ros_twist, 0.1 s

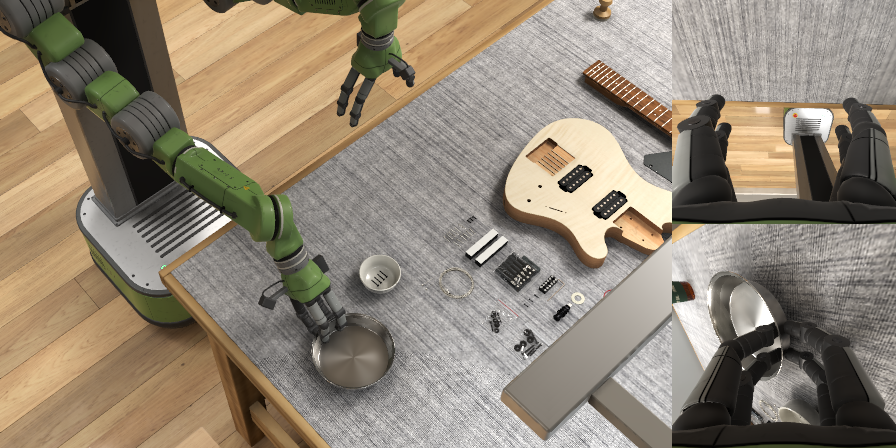R 824 -111 27, 58 0 -81, -81 0 -58, 0, tips 18 -6 146, 18 7 145, -18 7 146, -18 -6 146. L 570 238 192, 0 0 -100, 0 -100 0, 126, tips 18 74 147, 18 -74 147, -18 -74 147, -18 74 147. Camera 1434 -592 1523, -43 36 -83, 66 75 -2

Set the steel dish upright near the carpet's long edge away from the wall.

right_twist: {linear: {x: -0.008, y: -0.005, z: 0.010}, angular: {x: 0.00, y: 0.00, z: 0.00}}
right_gripper: {position: 0.000}
right_thumb: {thumb_x: 0.000, thumb_y: 0.000, thumb_z: 0.000}
right_index: {index_x: 0.000, index_y: 0.000, index_z: 0.000}
right_middle: {middle_x: 0.000, middle_y: 0.000, middle_z: 0.000}
right_ring: {ring_x: 0.000, ring_y: 0.000, ring_z: 0.000}
left_twist: {linear: {x: 0.000, y: 0.000, z: 0.000}, angular: {x: 0.00, y: 0.00, z: 0.00}}
left_gripper: {position: 0.126}
left_thumb: {thumb_x: 0.000, thumb_y: 0.000, thumb_z: 0.000}
left_index: {index_x: 0.000, index_y: 0.000, index_z: 0.000}
left_middle: {middle_x: 0.000, middle_y: 0.000, middle_z: 0.000}
left_ring: {ring_x: 0.000, ring_y: 0.000, ring_z: 0.000}
